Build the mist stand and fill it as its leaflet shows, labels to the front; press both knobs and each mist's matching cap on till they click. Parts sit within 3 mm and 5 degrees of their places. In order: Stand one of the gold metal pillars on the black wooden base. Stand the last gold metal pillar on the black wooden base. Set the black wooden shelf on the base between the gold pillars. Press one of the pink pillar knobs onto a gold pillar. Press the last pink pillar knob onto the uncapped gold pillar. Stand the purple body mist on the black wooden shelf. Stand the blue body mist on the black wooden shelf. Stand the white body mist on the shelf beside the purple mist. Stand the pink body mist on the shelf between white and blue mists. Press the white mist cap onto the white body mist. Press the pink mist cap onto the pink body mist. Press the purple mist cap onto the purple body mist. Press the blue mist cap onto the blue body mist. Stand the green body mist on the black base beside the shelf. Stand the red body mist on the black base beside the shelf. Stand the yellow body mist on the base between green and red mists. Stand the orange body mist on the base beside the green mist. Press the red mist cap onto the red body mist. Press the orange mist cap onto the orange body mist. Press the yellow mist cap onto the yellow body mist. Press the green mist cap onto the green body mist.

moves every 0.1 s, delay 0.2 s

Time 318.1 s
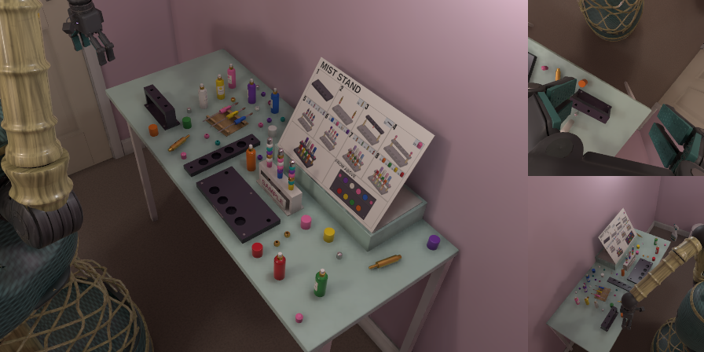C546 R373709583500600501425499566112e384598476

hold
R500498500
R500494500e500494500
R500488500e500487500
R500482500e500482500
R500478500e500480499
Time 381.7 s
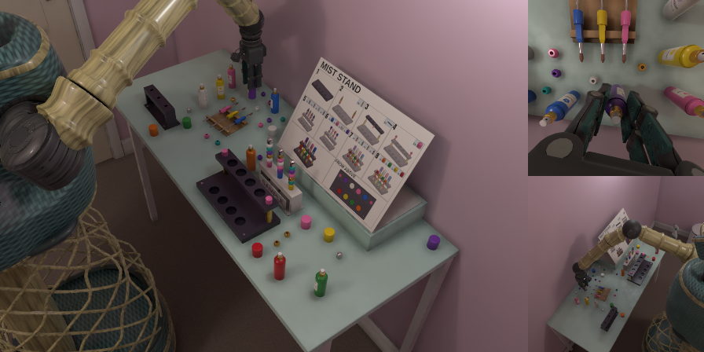C546 R491756620500600500454500589027e461623531

R496460466499487501500
R495467459499488501500
R495474454499489501500
R495480451499489501500
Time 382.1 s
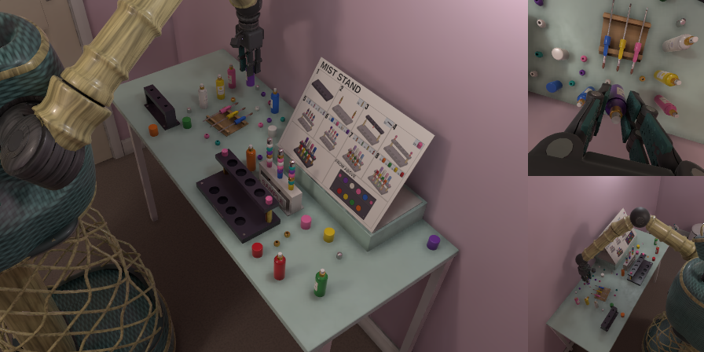C546 R489737609501600501439500579027e462606518

R495485449499490500500
R494490447499491500500e506475459
R493493446499491501500
R494497446499492501500
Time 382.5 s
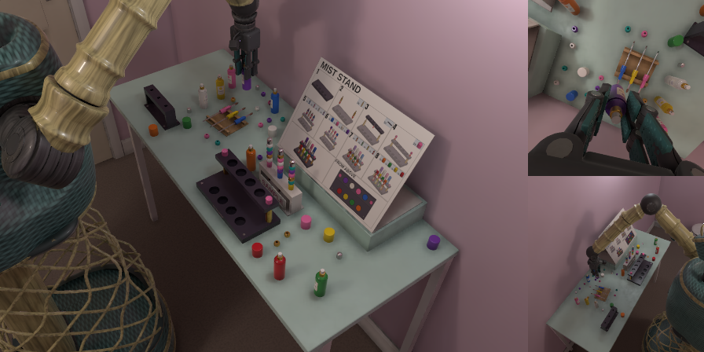C546 R487728588501600501427500568027e463591501

R494499446499493500500
R493500447499494500500
R493500446499494500500
R494502446499494501500e503488462
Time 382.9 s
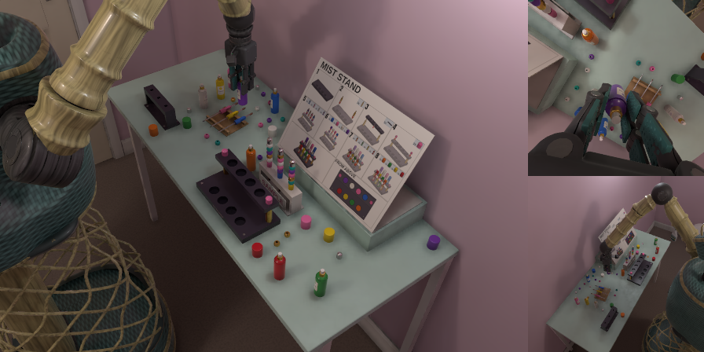C546 R484726565500600501419500559027e465582483

R495503446499493501500e504490462
R495504447499492500500e502491465
R494506448500492500500
R493511449499489500500
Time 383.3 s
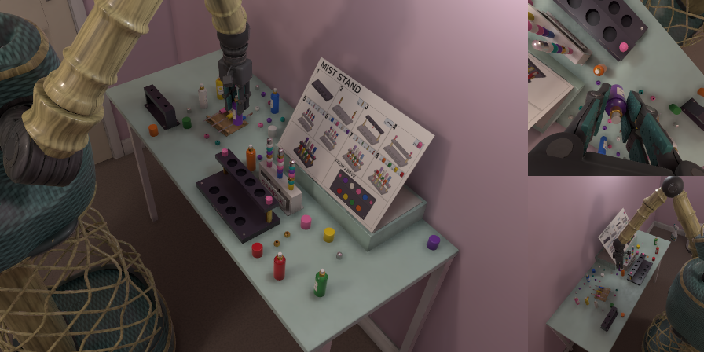C546 R481727541500600500414500550027e465576467

R494516453499487500500
R496522469499488500500
R498524485499491500500
R499515496499495500500
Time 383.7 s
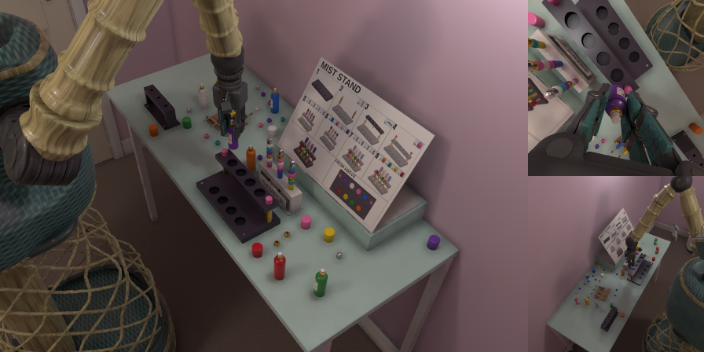C546 R478732519500600501407500536027e466574454

hold
R499499499
hold
hold
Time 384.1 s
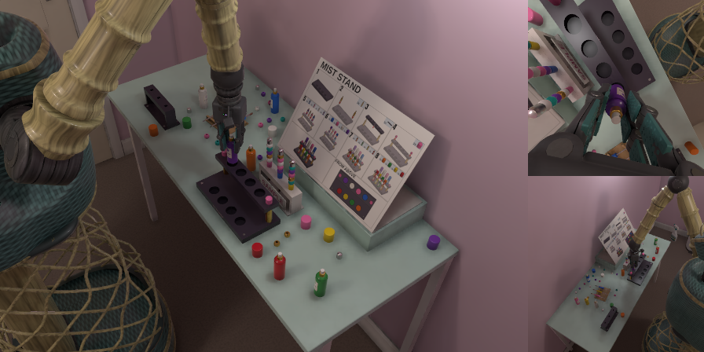C546 R478738515500600500404500527027e468576457

R499502501500501500500
R498504501
R499505500500501500500
R500506500
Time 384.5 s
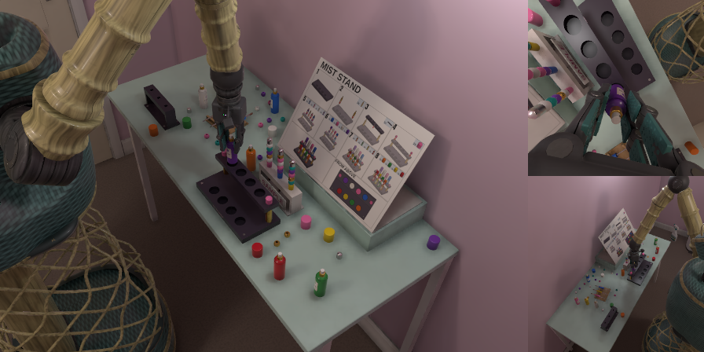C546 R478739515500600500404500528027e468576457

R500505500
R500505500
R499505500
R499505500e503503504
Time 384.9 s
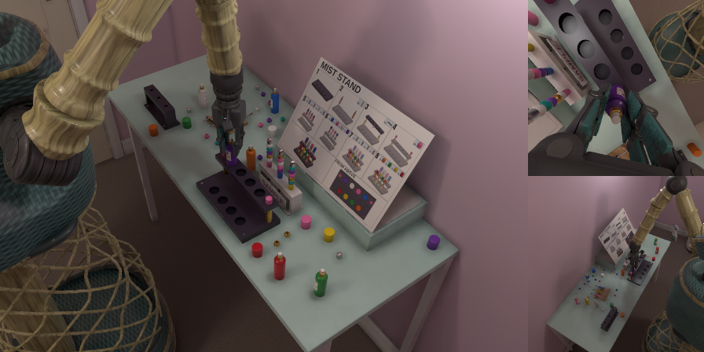C546 R478741515500600500404500529027e469577460

R500505500
R500505500
R500500500
hold
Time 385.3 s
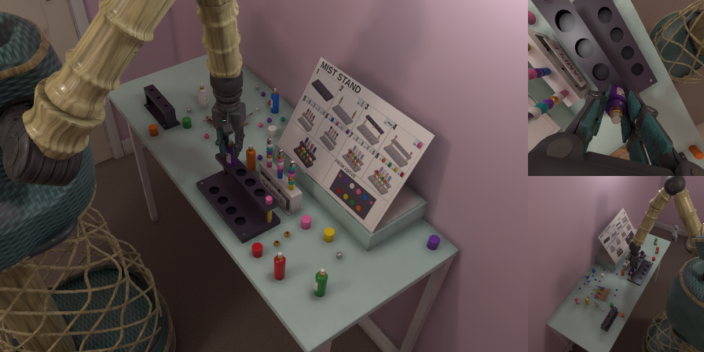C546 R477743515500600500404500529027e470578462

hold
hold
hold
hold
R499500500500500500515
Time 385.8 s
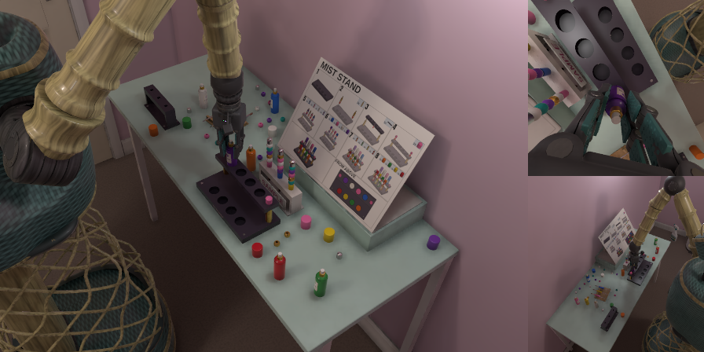C546 R478743515500600500404500529027e470578462

R500500500500500500507
hold
R500488501
R500470501500501500500
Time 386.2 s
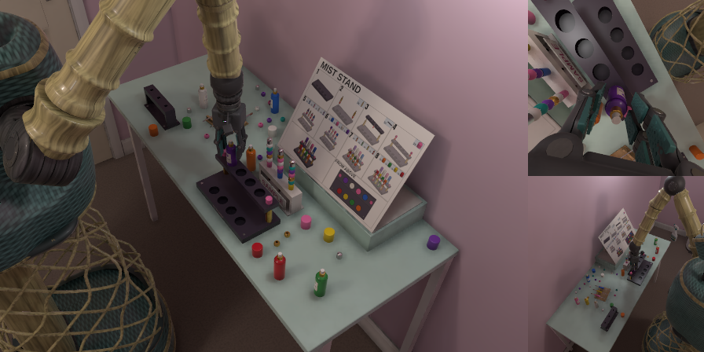C546 R478743515500600500404500529037e470578462

R502464511500504499500
R506470527501506499503
R512483542500507499500e501503511
R515494550500507500504e506510526
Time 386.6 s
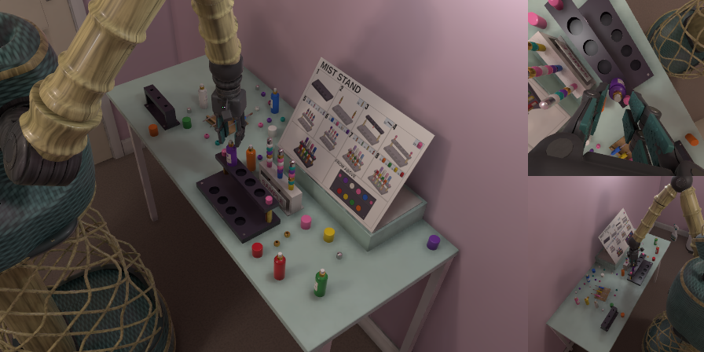C546 R478732518501600501405501532034e466574455

R515500551500506500500e506513534
R514500552501506499500e505513536
R514500552501507498500e504514536
R514501552501506499500e502515535
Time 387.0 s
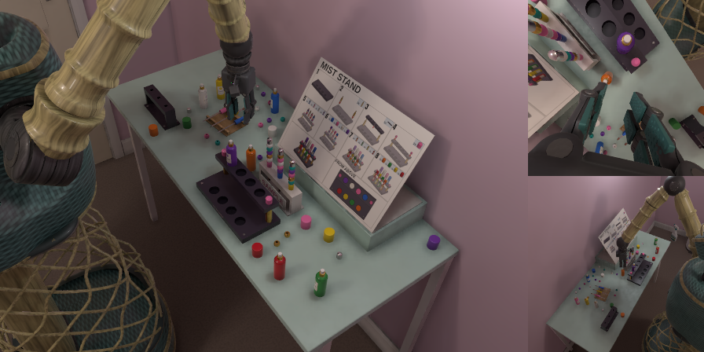C546 R485729540501600500409501542038e467577464

R515501552501506499500e502517535
R515500552501506498504
R514500552501506498500
R513501552501506499500
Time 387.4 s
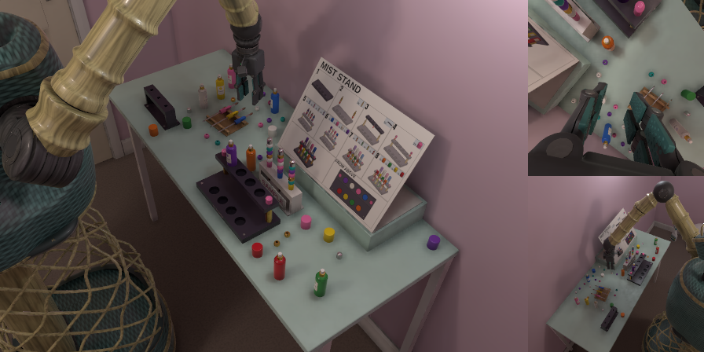C546 R492729562503600500414502551038e469584480

R514504551501507499500
R515510549501508498503e500526536
R513522543501508498500
R509536534501508498500
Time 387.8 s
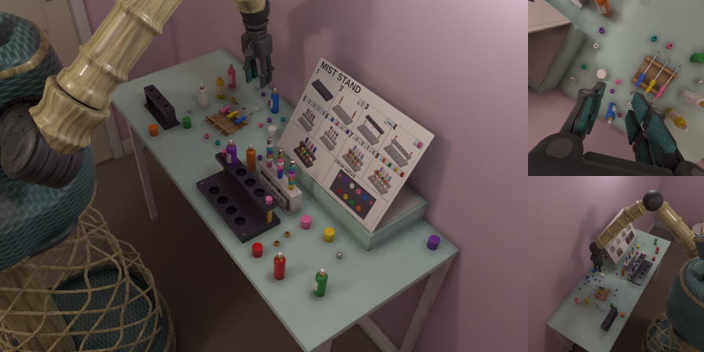C546 R498730585504600500419503559045e469593496

R505541521501507498500
R503538509501505498500
R501526502501503499500
R500511499501501499500
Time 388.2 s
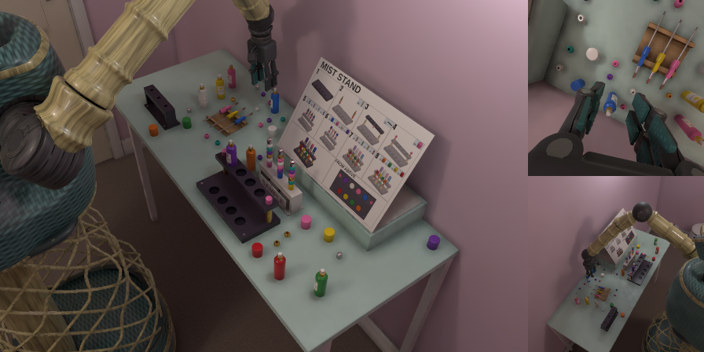C546 R502745598506600500427505568045e469607511

hold
hold
R500500500
R500501500500500500503
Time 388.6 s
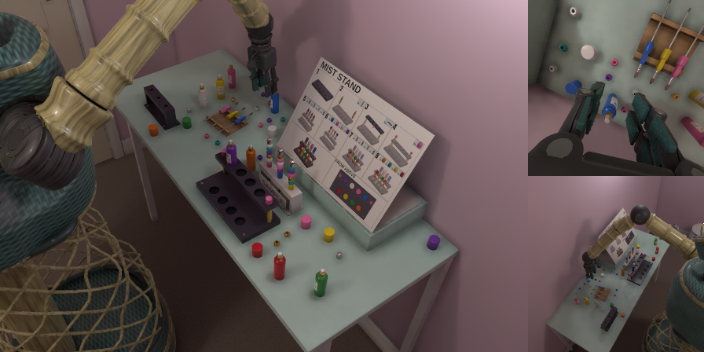C546 R502749598507600500428505569045e469610515

R504506503500500500503
R509515508500501500493
R513522513
R514524514500500500491
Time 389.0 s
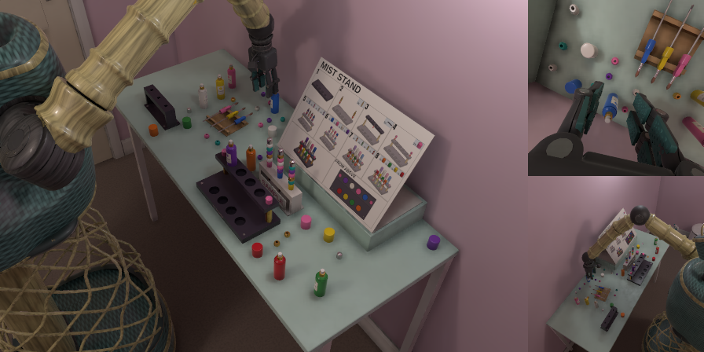C546 R503751599507600500428505569048e469611515

R514522512
R513520511501501500500e509525507
R509514508e507518504
R504506503e502507502
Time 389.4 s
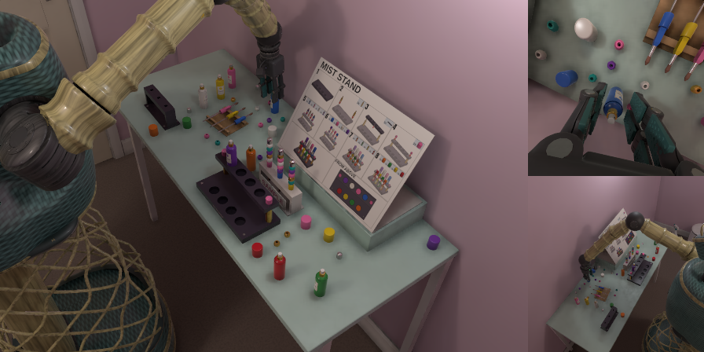C546 R509761605506600500428505570039e473623521

hold
hold
hold
R500501500500500500461
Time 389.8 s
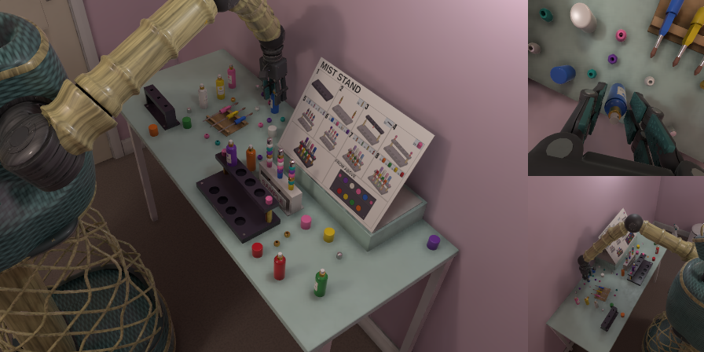C546 R511764606506600500429504570039e474628522

hold
hold
hold
hold
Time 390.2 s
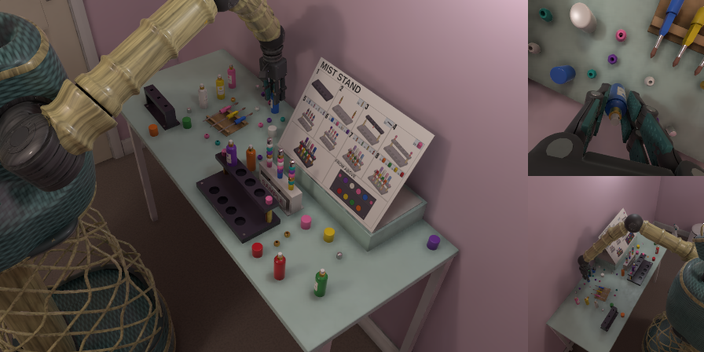C546 R511764606506600501429504570027e474628522

R500499500
hold
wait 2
R500481500500499500500
R499462499500498500500
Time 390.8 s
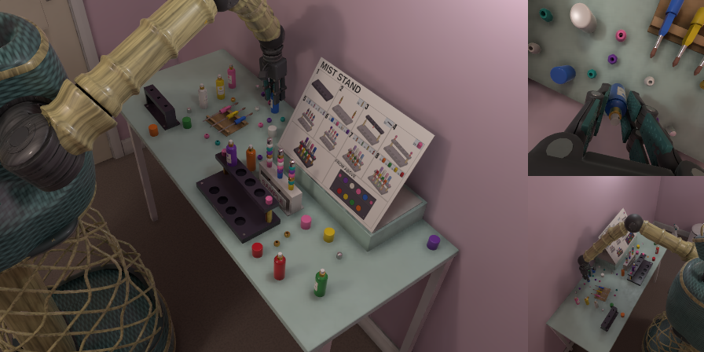C546 R511764606506600501429504570027e474628522

R498449495500497500500e497467482
R496448491500495500500e498465477
R494449485500494500500e496462473
R491453478499494501500e496463470
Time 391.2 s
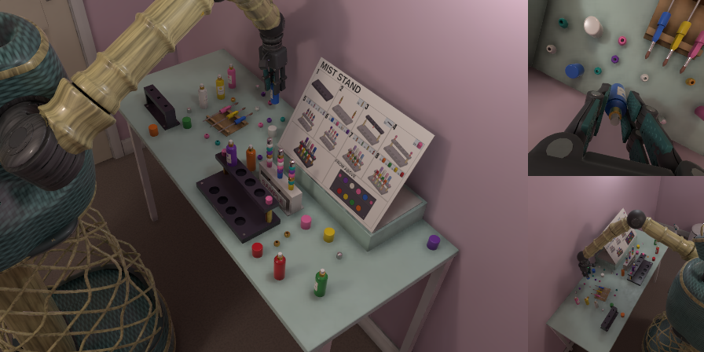C546 R511750605507600501427504568027e473618517

R487460469499494501500e496462466
R484471460500494501500e496464463
R482483454500494501500e496467463
R480492450499494501500e496472465
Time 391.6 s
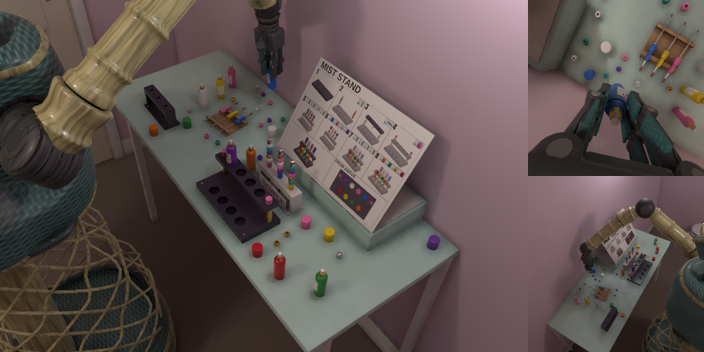C546 R507730596507600502421504561027e471601504

R480498449499495501500e496475466
R481500448499496501500e496478467
R484500448499496500500e497480466
R486500448499495500500e498482465
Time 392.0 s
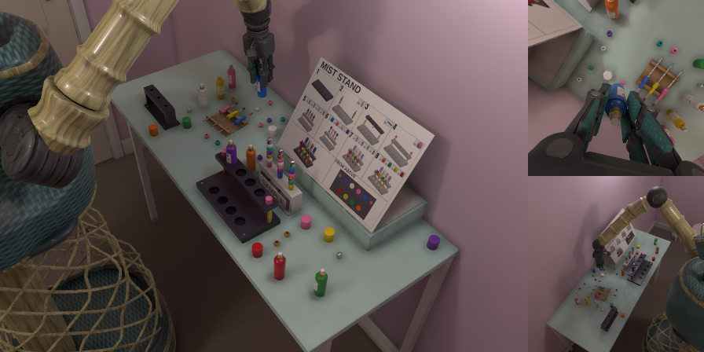C546 R498726575506600503416504554027e468588488

R490500447499495501500e498484464
R493500446499496501500e499485463
R495500446499496501500
R498499446500495501500
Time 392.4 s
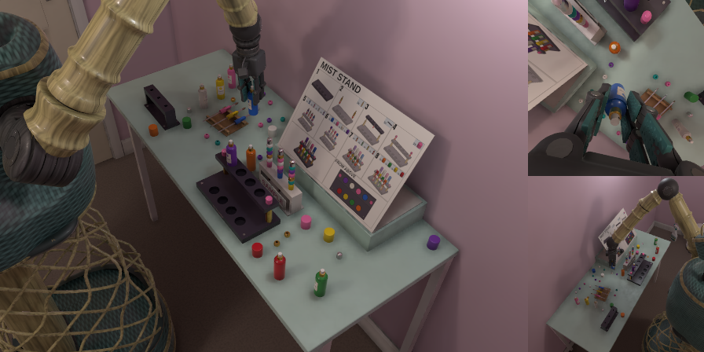C546 R492726552506600503413504548027e467579473

R502500446500495500500
R504500446499496500500
R506499447499496500500e502496454
R509499446499496500500
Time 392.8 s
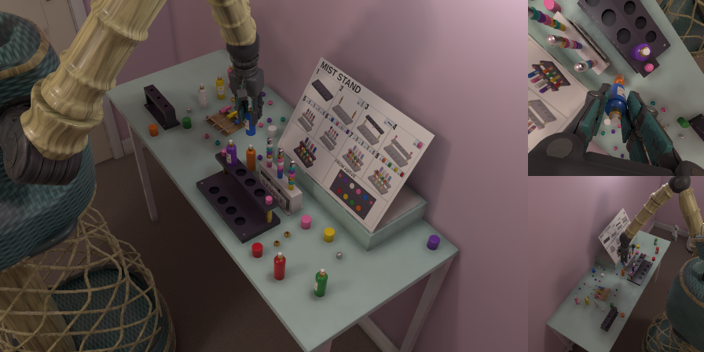C546 R491726528505600504409503542027e466574455

R510502445499496500500
R510505447499496500500
R509512450499495500500e504506462
R508519456499495500500e508510471
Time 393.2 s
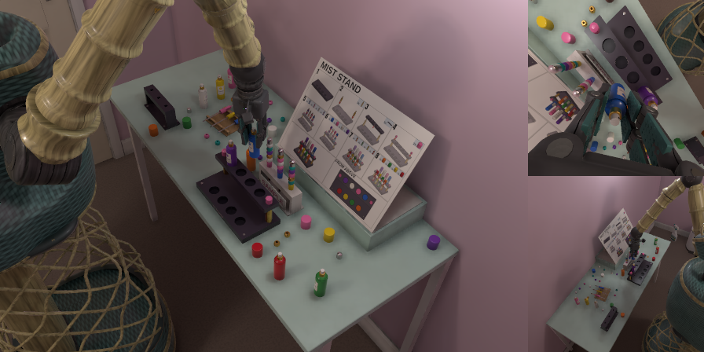C546 R494726504505600505407503536027e467573434

R506525471499496500500
R503526488499497500500
R500516498499498500500
hold
